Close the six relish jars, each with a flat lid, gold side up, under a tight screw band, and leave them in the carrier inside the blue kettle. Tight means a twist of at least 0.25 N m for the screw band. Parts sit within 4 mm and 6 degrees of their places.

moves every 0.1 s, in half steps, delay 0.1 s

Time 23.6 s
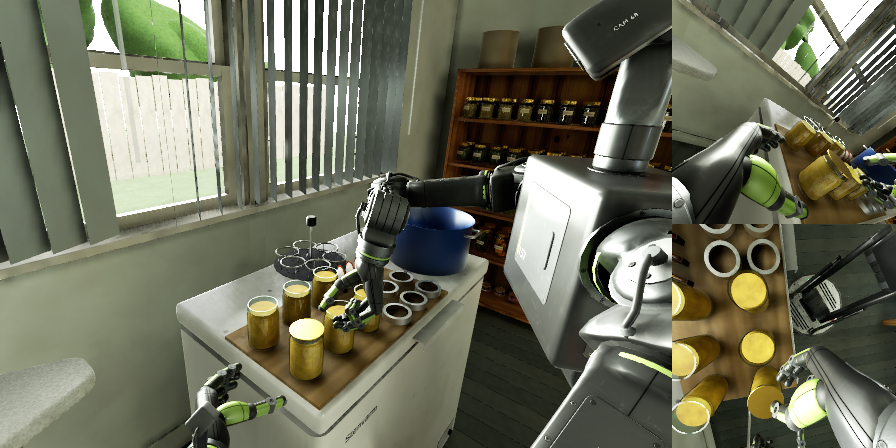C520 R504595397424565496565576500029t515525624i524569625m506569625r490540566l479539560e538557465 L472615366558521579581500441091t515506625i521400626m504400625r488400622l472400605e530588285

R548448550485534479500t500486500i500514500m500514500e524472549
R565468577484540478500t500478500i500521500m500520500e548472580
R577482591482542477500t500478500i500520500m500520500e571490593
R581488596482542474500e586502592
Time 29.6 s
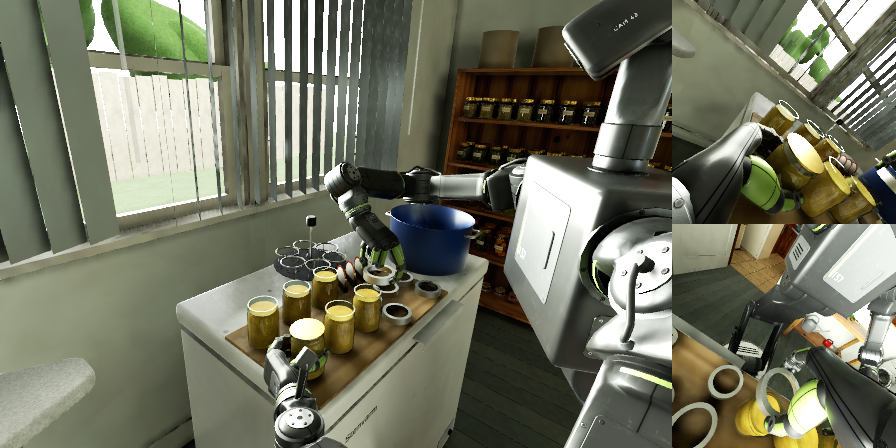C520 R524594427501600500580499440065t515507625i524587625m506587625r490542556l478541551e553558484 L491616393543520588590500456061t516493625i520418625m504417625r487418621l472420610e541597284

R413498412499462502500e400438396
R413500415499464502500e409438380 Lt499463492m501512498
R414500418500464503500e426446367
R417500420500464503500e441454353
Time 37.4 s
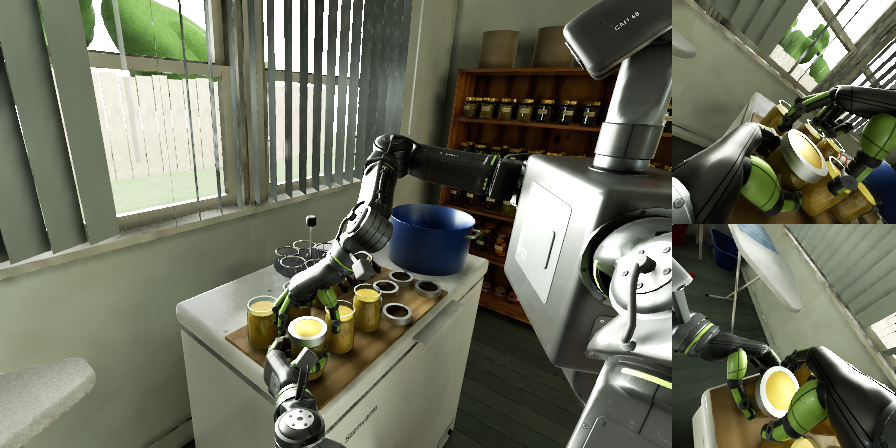C520 R492605394500600501402501480084t515497624i524596625m507596625r490540566l479539560e539533470 L491617393543521588590500456061t515493624i521418625m504417625r488417622l472420610e541597284

R502496501498416499500e521474525
R499496502498430499500
R497496500497440500500
R497498500497444500500
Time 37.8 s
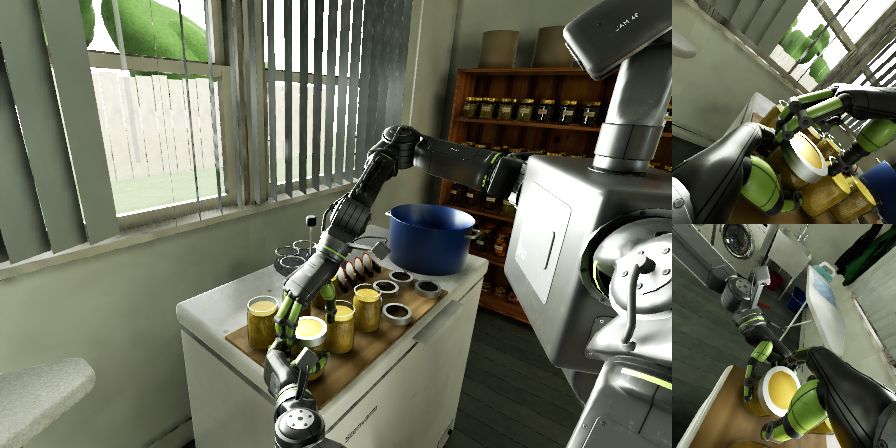C520 R492605394500600501430501428084t515497624i524596625m507596625r490540566l479539560e542528473 L491617393543521588590500456061t515493624i521418625m504417625r488417622l472420610e541597284

R499498502497446500500e500546510
R500498500500440500500e499576509
R500498500502430501500e494588495
R502500501500418500500
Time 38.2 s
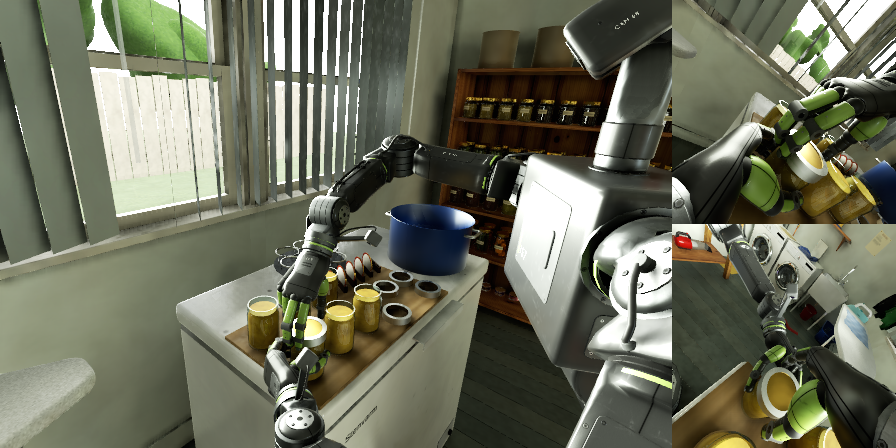C520 R491604394500600501462501408084t515497624i524596625m507596625r490540566l479539560e542537475 L491617393543521588590500456061t515493624i521418625m504417625r488417622l472420610e541597284

R502498501500406500500
R501498498499398502500
R501498498499396502500e454514410
R501498498500396500500t500502500i500499500m500499500 Lt501462493i500519497
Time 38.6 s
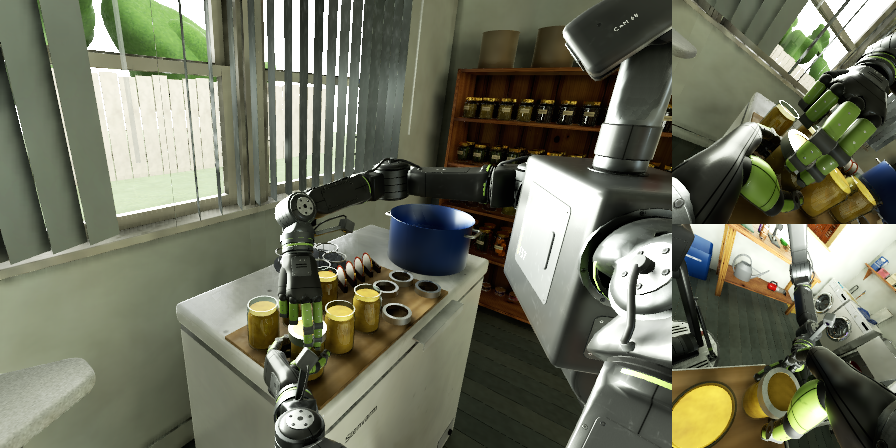C520 R492605394500600500528500404084t515497624i524596625m507596625r490540566l479539560e537550465 L491617393543521588590500456061t515493624i521418625m504417625r488417622l472420610e541597284

R501498498502396501500t500510501i499495501m500495500r500500499l500500499
R503500500503398502500t500502500i500499500m500499500r500500499l500501500e465488385
R502498501503400502500t500512501i499494501m500494500r500500498l500501499
R500498503503414502500t500504500i500495500m500493500r500500501l500500501
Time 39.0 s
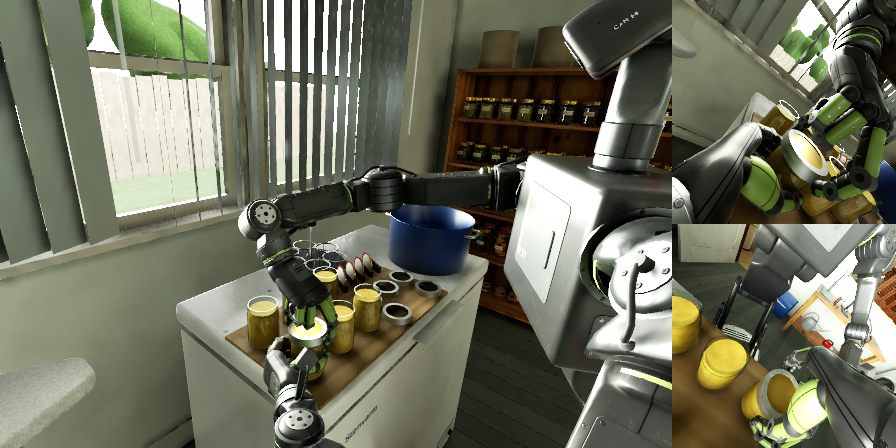C520 R492605394500600499592499460076t515502625i524594626m507594625r490540565l479539559e528549438 L491617392543520588590500456061t515493624i521418625m504417625r488417622l472420610e541597284

R500500503504448501500t500509500i500490500m500488500r500500501
R502500501504478501500t499496499i500492499m500495500
Rt499501500i500502500m500499500
Rt500517500i500498500m499493499r500500498l500500498
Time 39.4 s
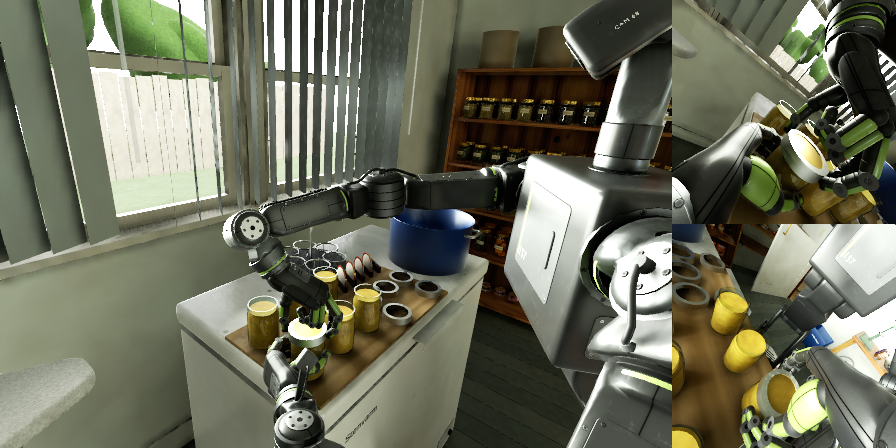C520 R492605393501600500600499492069t516503625i524586626m507587625r490540566l479539560e527548431 L490617392543520588590500456061t515493624i521418625m504417625r488417622l472420610e541597284

Rt501533497i499492500m499487498r500500497l501500497
Rt501537494i499485499m499483496
R503500502m500482496r500500497l501501497
R503500502499502502500t501536494i499483499m500479496r500500497
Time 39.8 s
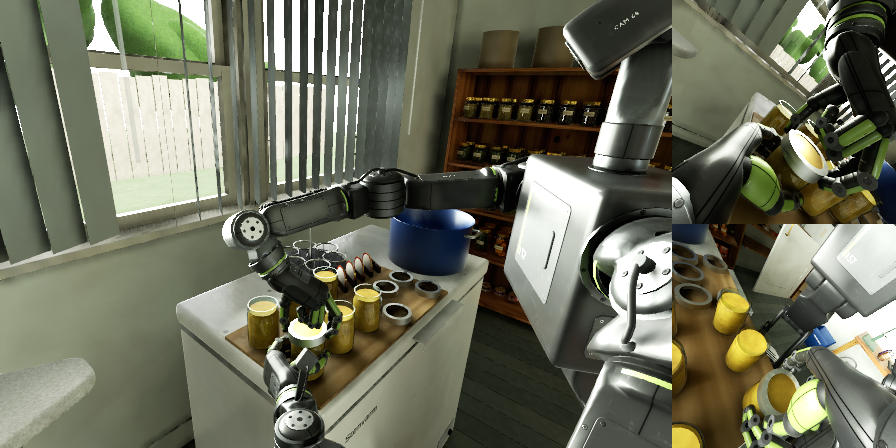C520 R491605394500600501600500492065t516507625i524587626m506587625r490540563l479539557e527548430 L491617392543521588590500456061t515493624i521418625m504417625r488417622l472420610e541597284

R503500502499516502500t501536493l500500497
R503502502500554500500r500500497l500500498e506502546
R503502502500588500500
R503502502500604500500m500480496r500501497l500501498
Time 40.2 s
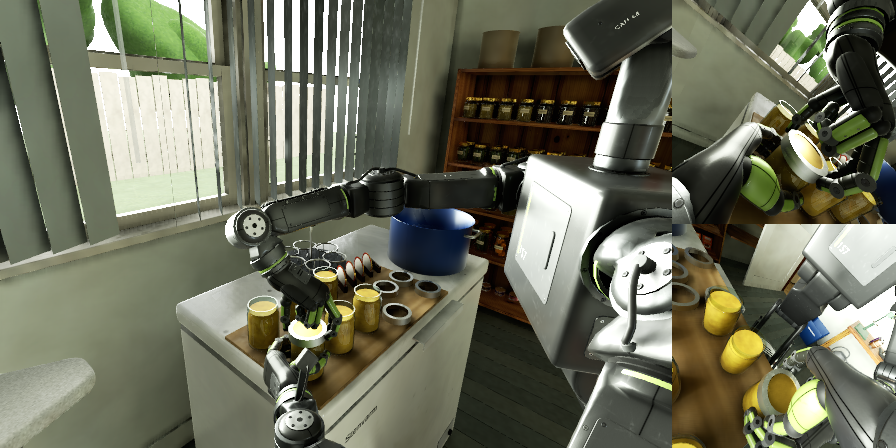C520 R491605394500600501594500466064t516507625i524586626m506587625r490540560l479540554e528549441 L491617392543520588590500456061t515493624i521418625m504417625r488417622l472420610e541597284

R503500502499606502500e532512612
R500500503499606502500t501533495i498485499m500481497r500501498l500501498
R500502503500606500500t501531495i498486499m500482497l500501498e543496598
R502502504500608500500t501530496r499501499
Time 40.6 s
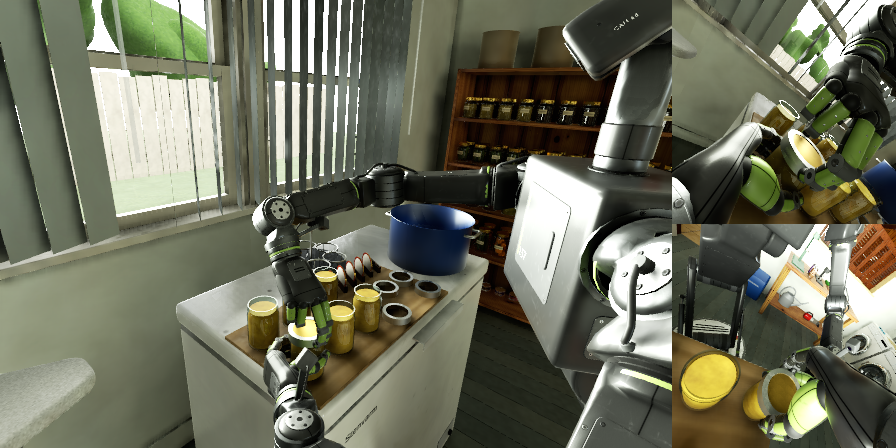C520 R492605393500600501551501414065t516507625i524586626m507587625r490541558l479541553e534550458 L491617392543521588590500456061t515493624i521418625m504417625r488417622l472420610e541597284

R502502504499602502500t502529496i499487499m499483497l500501499
R502500504499588502500t502528496r500501499e531456552
R502500504500576500500r500501499
R502502504500570500500e509438511
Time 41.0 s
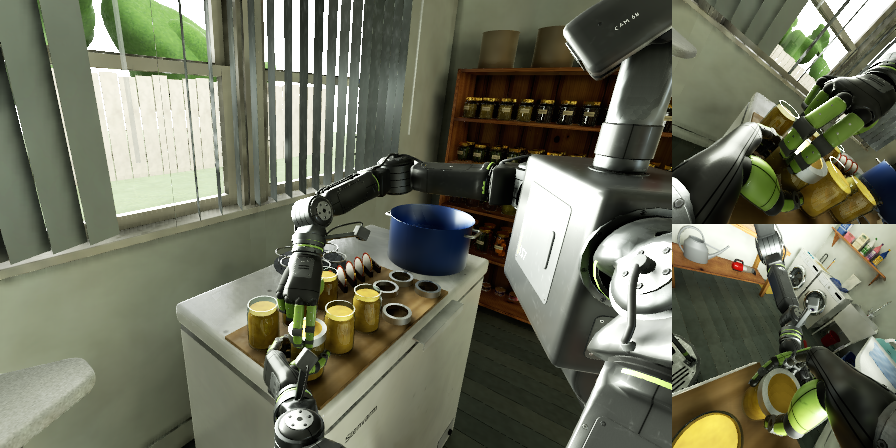C520 R492605393500600500473500404065t516507625i524587625m506587625r490542556l478542551e542541475 L491617393543521588590500456061t515493624i521418625m504417626r488417622l472420610e541597284

R502500504502564501500t501527497r500501499e505448504
R504502505503562500500e502488501
R504502505501564498500 Lt502462493m500512498
R504502505500568500500
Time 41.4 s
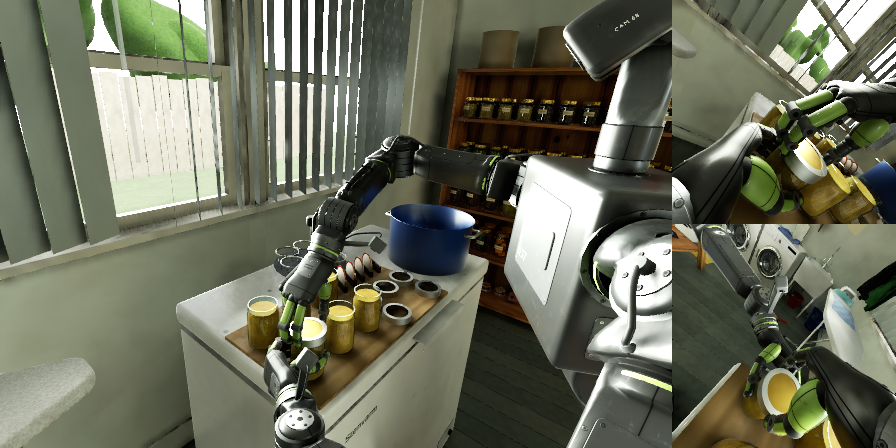C520 R492605393500600500432500427065t516507625i524587625m506587625r490543556l478542551e543536475 L491617393543521588590500456061t515493624i521418625m504417626r488417622l472420610e541597284

R502502504503576500500t501532495i498484499m500481497
R502502504503588500500t501533494
R502502504503594500500i498483499m500480496
R502502504503588500500e465512443
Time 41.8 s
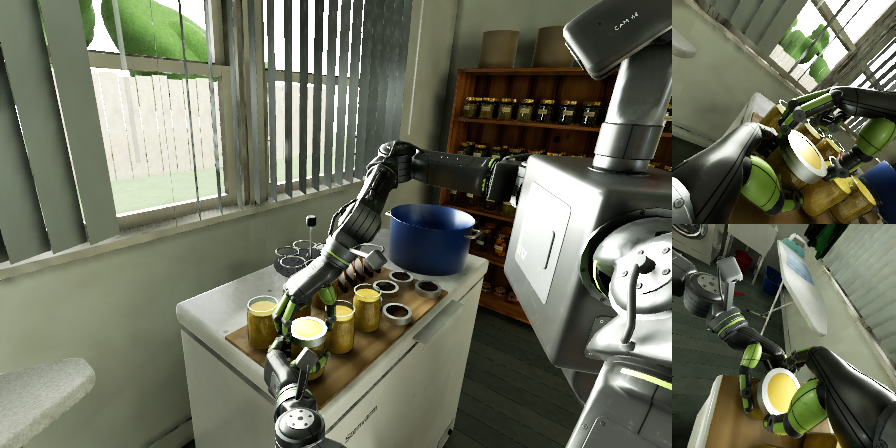C520 R491605393500600499405500469065t517508625i524587625m506587625r490543556l478542551e540539472 L491617393543521588590500456061t516493624i521418625m504417625r488417622l472420610e541597284

R502502504503574500500
R504502505503560500500t500531495i498485499m500481497
R504502505503550500500t500529496i498486499m500482497
R504502505501546498500t499528496m500483497
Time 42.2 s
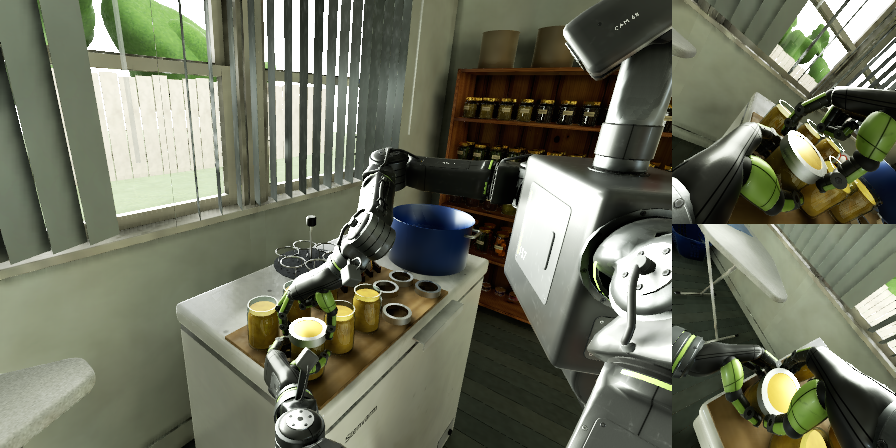C520 R491605393500600500404500529065t517507625i524587625m507587625r490543556l478542551e533542459 L491617393543520588590500456061t516493624i521418625m504417625r488417622l472420610e541597284

R504502505501546498500t499527497i498487500m500484498e486506465
R504502505501546498500t499526497i498488500
R504502505503546500500t501526497m499484498
R505502506501548498500t504528496i498488499m498483497
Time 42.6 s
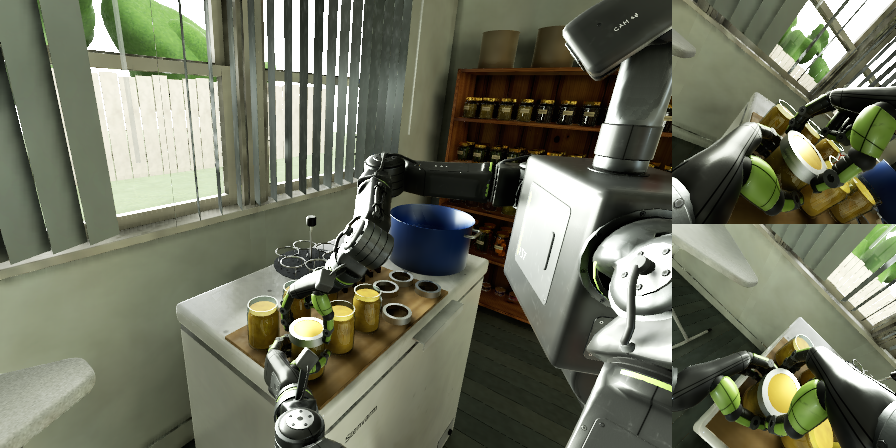C520 R491605393499600500419500558065t512507624i525586626m508588625r490543556l478542551e530544451 L491617393544520588589500455061t516493624i521418625m504417626r488417622l472420610e541597284

R505502506501544498500t508532495i497486499m498481496
R503498502500488500500t511533495m497480496 L502498501500500500500
R504498501t514533495
Rt512533495
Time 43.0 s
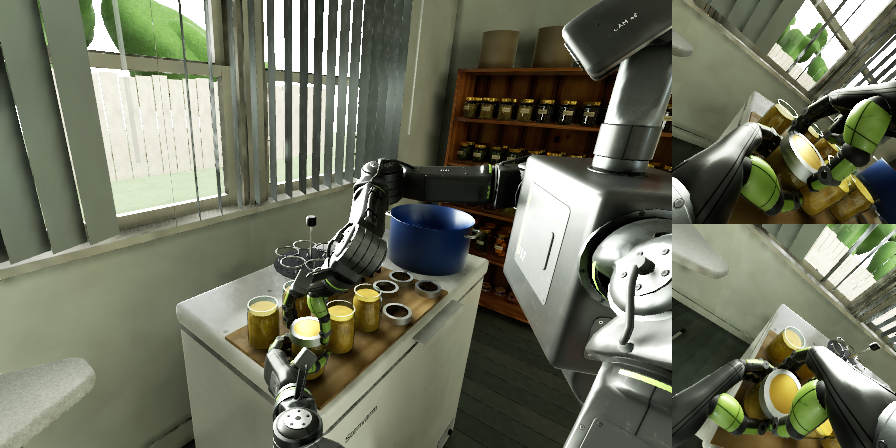C520 R491605393499600500426499567064t511507624i525585626m508588625r490543556l478542551e530545449 L491617393545520587589500454061t515493624i522418625m504417626r488417622l472419609e541597285

Rm499481497
hold
R502496501500502500500t508530496i497487499m499482497 Lt501475498i499513499m500508499r500505499
R502496501500498500500t508529496m499483497 Lt500494500i500503500m500502500r500501500
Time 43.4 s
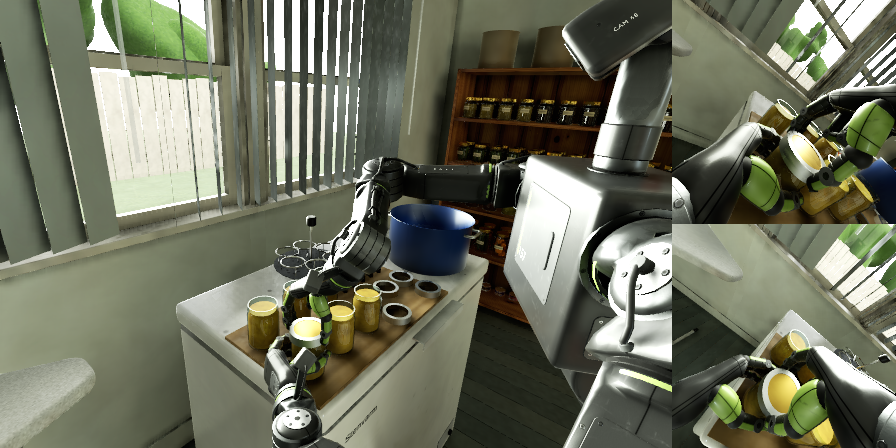C520 R491605393499600500422500563065t515507624i524586626m507587625r490543556l478542551e530545450 L491617393545520587589500454061t515493624i521418625m504417626r488417622l472420609e541597285

R502494501500496500500 L501496498t500501500i500498500m500498500r500498500l500498500
R502494501500496500500t507528497i498488500 Lt500503500i500496500m500496500r500496500l500496500
R502490501t503528497m500485498 L500496497t500506500i500493500m500493500r500493500l500493500
R502480501499504502500t499531496i499486499m500485497 L501498496t501515499i500486500m500484499r500483500l500484496
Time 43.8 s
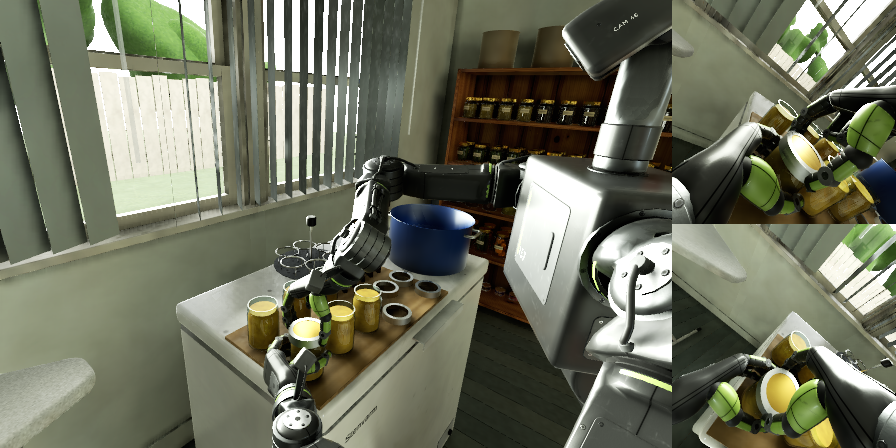C520 R491605393500600500420500560065t522507625i522587626m505586625r490543556l478542551e531545451 L491616392544520587589500455069t515497624i521414626m504413626r488413622l472415610e541597284

R502462501499506502500t497533495i499485499m501483497e498474499 L500496493t500511500m500487500r500487500l500486496
R504436501500500500500t497535494i499483498m501482496 L497496490t500506500i500491500l500490496
R503414502502494501500 L495494486m500498500
R503400510500494500500t498534495i500484499e507440510 L495494486t500498501
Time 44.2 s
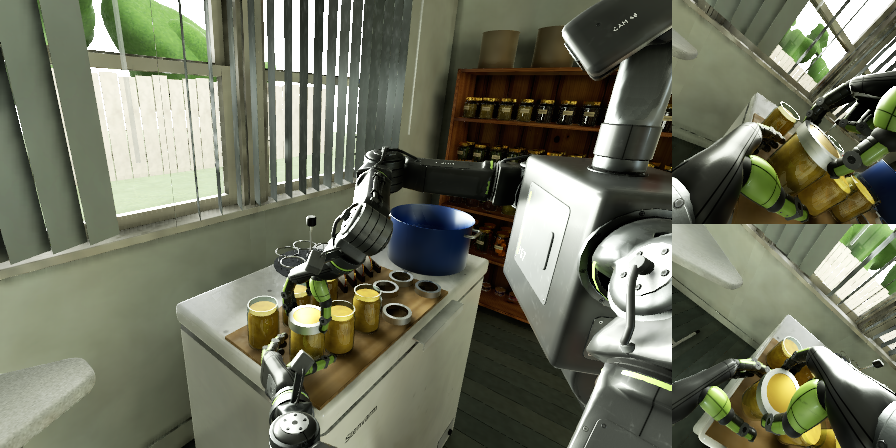C520 R491593393499600500420499560064t519507625i522586625m506586625r490543556l478542551e531537452 L489616390544520587589500455092t515507624i521400626m504400626r488400622l472402606e541596283

R505398524500492500500t498531495i500486499m501483497e518420526 L495494486
R510410551500482500500e535430560 L497494490t500499500
R514432579500472500500e552460592 L499496494
R516458603500468500500e568488614
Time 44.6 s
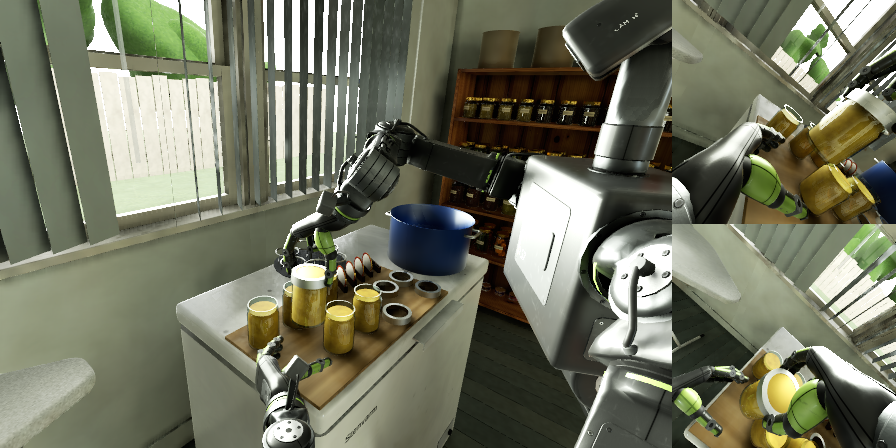C520 R492575403499600500413499549065t517507625i524586625m507586625r490543556l478542551e538524464 L488615387544520587589500455091t515506625i521400626m504400626r488400622l473402606e541596282

R517478616500466500500
R516490618500464500500t499530496i498487500m500484497
R517492616500464500500
R519492617500464500500
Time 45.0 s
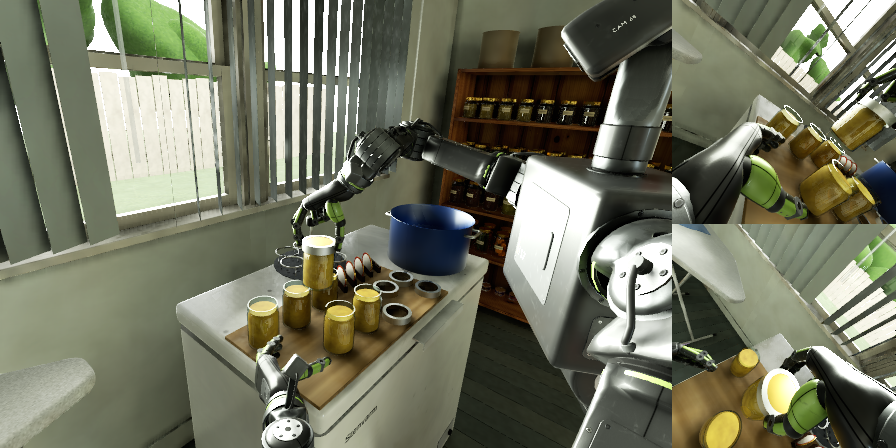C520 R495572429499600500403499525065t516507625i523586626m507587625r490543556l478542551e558528490 L488615388544520587589500455091t515506624i521400626m504400626r488400622l473402606e541596282

R519494617500464500500t501534495i499485499m499482497
R517494616500466500500t502536494i499484499m499481496
R516494618500466500500
R516496618502464501500t502535494m500481496 L501498498
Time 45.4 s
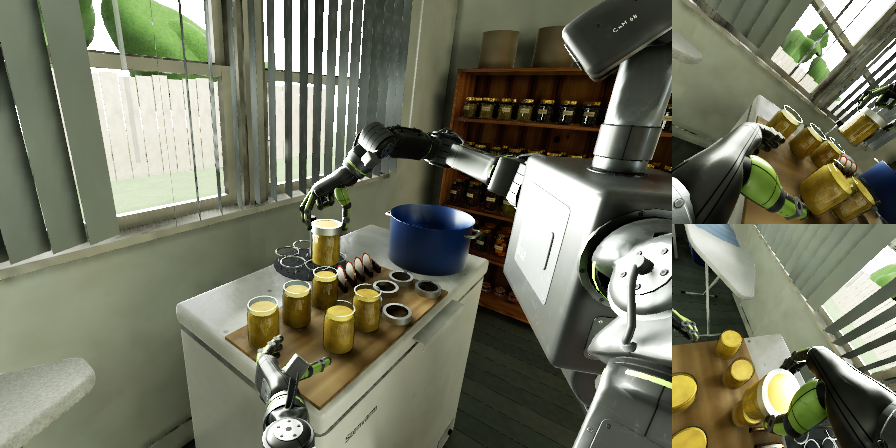C520 R498572452500600499400500502064t516507625i524586626m506587625r490543556l478542551e577533501 L488615388544520587589500455091t515506624i521400626m504400626r488400622l473402606e541596282

R516496618502464501500i498485499
R517496616503464500500
R517494616502464501500
R517496616502464501500e523500502
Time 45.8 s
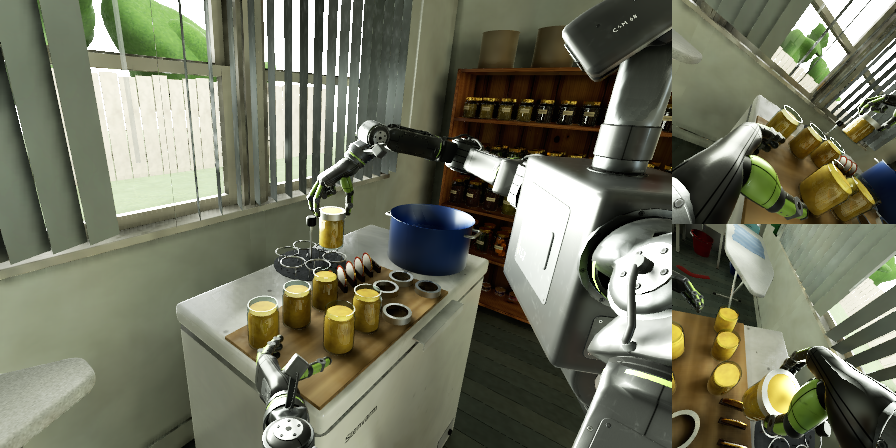C520 R502572478500600500403500475065t516507625i523586626m506587625r490543556l478542551e595537506 L488615388544520587589500455091t515506624i521400626m504400626r488400622l473402606e541596282

R515498615502464501500
R515502612503462500500
R515512605503464500500
R513518584502472501500
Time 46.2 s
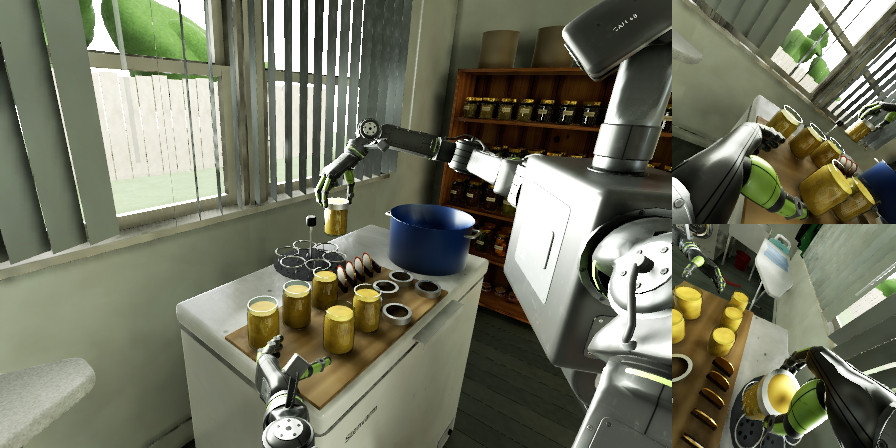C520 R505574504500600500414500450064t516507625i523586626m506587625r490543556l478542551e597538507 L488615388544520587589500455091t515506624i521400626m504400626r488400622l473402606e541596282

R511520557502480501500
R506514526
R503506507
hold
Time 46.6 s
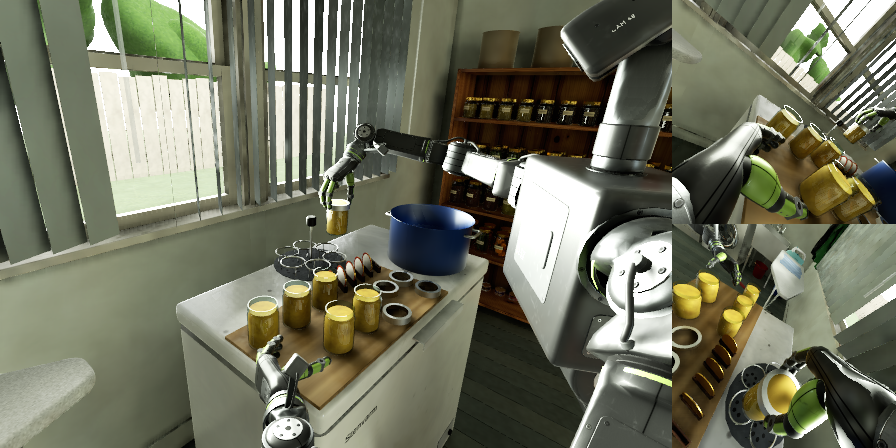C520 R506579515500600500420499440064t516507625i523586626m506587625r490543556l478542551e593540506 L488615388544520587589500455091t515506624i521400626m504400626r488400622l473402606e542596282

R502494497501498498500
hold
hold
hold
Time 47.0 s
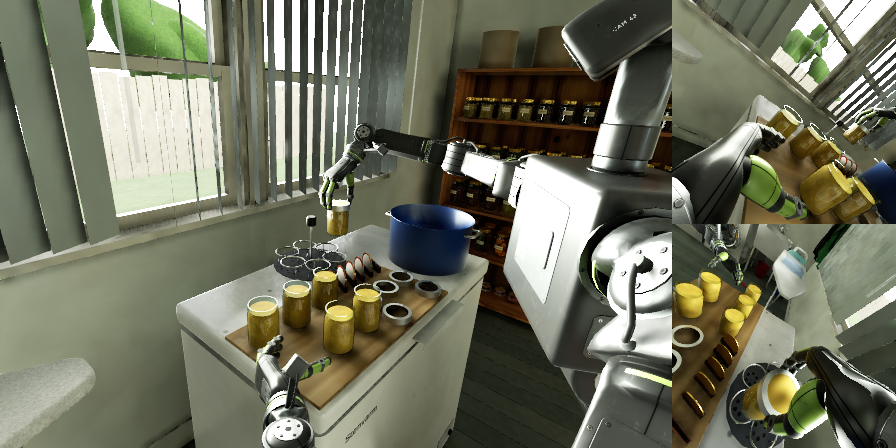C520 R506579515500600500421500439064t516507625i523586626m506587625r490543556l478542551e592540506 L488615388544520587589500455091t515506624i521400626m504400626r488400622l473402606e542596282

hold
hold
Rt500535494
hold
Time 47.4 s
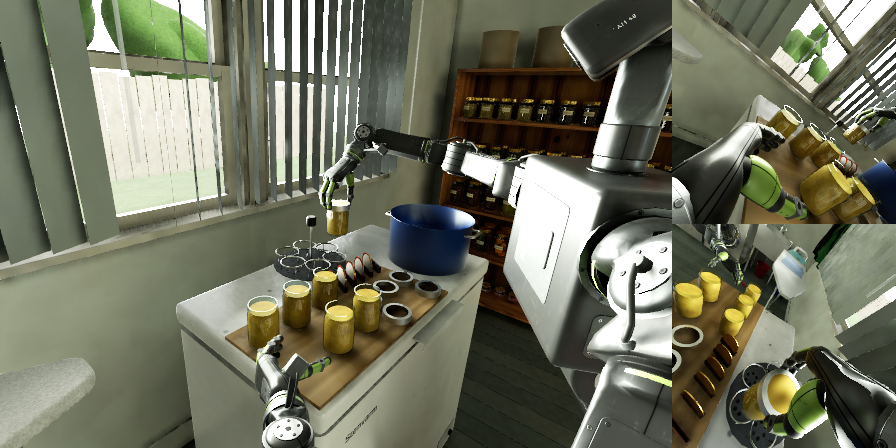C520 R506579515500600500421500439064t516507625i523586626m506587625r490543556l478542551e592540506 L488615388544520587589500455091t515506624i521400626m504400626r488400622l473402606e542596282

R502494494
R500492493
hold
hold
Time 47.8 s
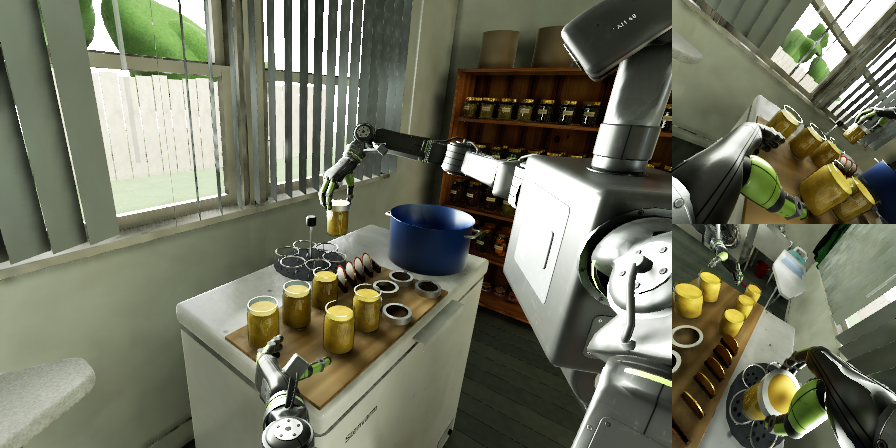C520 R506578514500600500421500439064t515507625i523586626m506587625r490543556l478542551e592540506 L488615388544520587589500455091t515506624i521400626m504400626r488400622l473402606e541596282

hold
R504502495
R505514494
R505538494500500503500
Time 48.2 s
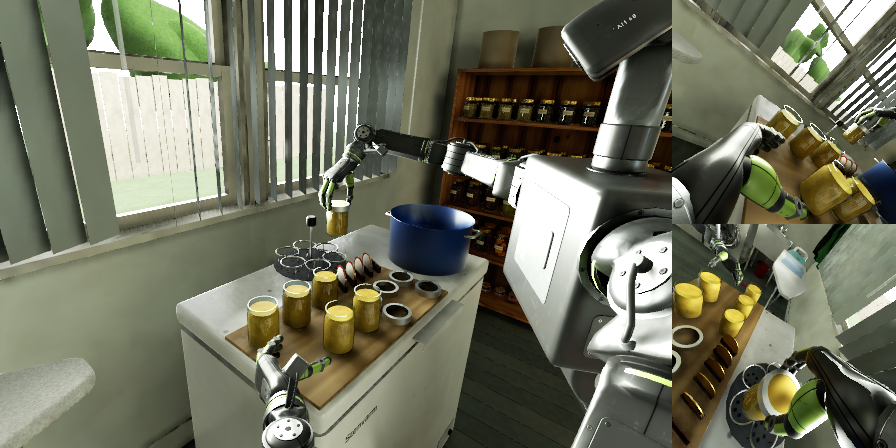C520 R506580514500600500421500439064t515507625i523586626m506587625r490543556l478542551e593540506 L488615388544520587589500455091t515506624i521400626m504400626r488400622l473402606e541596282

R504558495
R504568498e502514501
R502568497e494510501
R502556497t502534495
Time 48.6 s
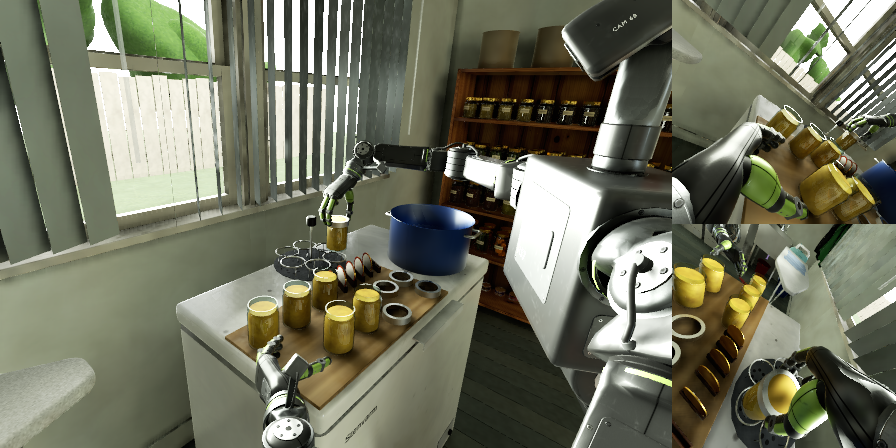C520 R507593514499600500421500439064t515507625i523586626m506587625r490543556l478542551e594543506 L488615388544520587589500455091t515506624i521400626m504400626r488400622l473402606e542596282

R502544497t502532495i499486499m500482496
R502534497500500500500t502529496i499488499m500484497
R502530497t502525497i499490499m500486497
R501518498t501520499i499493500m501488498
